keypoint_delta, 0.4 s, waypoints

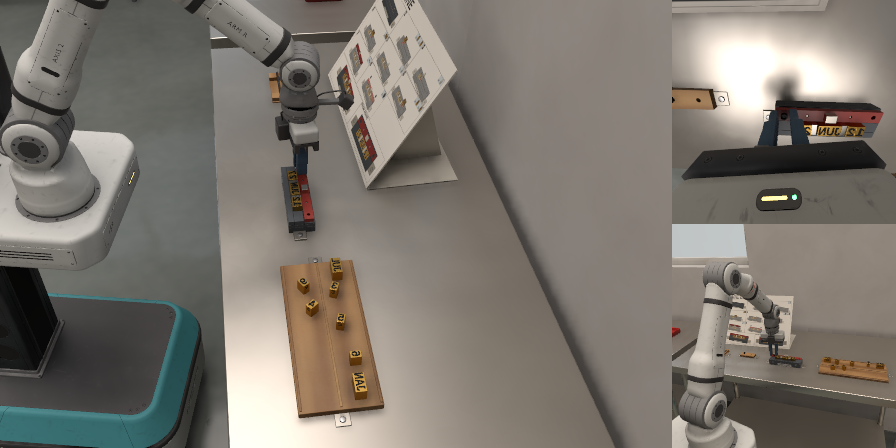R -45 911 1103, 0 100 0, 27 0 -96, 16. Base. Camera 955, 2 70 72, 100 -3 0

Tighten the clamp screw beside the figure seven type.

R500488500496500498504500501 B500500500
